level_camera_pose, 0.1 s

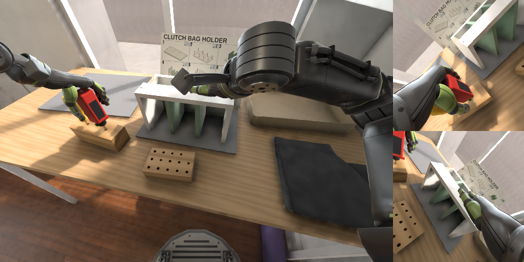R 32 256 306, -3 99 11, -30 -12 95, 29, tips 56 104 74, 27 143 97, 4 153 102, -18 145 97, -40 123 85. L -324 289 363, 1 100 -2, -42 -2 -91, 70, tips 15 -5 124, 21 -90 126, 4 -89 125, -12 -90 122, -27 -88 110. Base. Head 0 47. Camera 453, 0 73 68, 100 0 0
R508564326497599511470488595029t500500500i500500500m500500500r500500500l500500500 L419572341501600498458498409070t500500500i500500500m500500500r500500500l500500500 B500500500 E500500

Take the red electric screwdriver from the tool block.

L419572341501600498458498409061t500495500i500504500m500505500r500505500l499502500 E499500
